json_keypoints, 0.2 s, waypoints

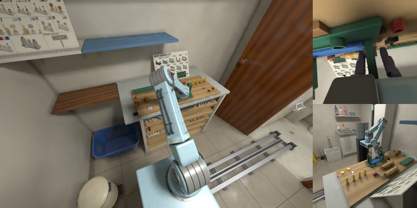R 645 -241 910, 69 1 -72, -2 100 0, 32. Base. Camera 16 156 1542, 65 -25 -72, -35 -94 0
{"arm": {"points": [562.3, -242.8, 996.7, 645.4, -267.7, 909.8, 644.6, -215.3, 909.9]}, "base": [0.0, 0.0, 0.000]}

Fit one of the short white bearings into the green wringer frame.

{"arm": {"points": [562.1, -244.8, 997.8, 645.2, -273.2, 910.8, 644.4, -213.9, 910.9]}}
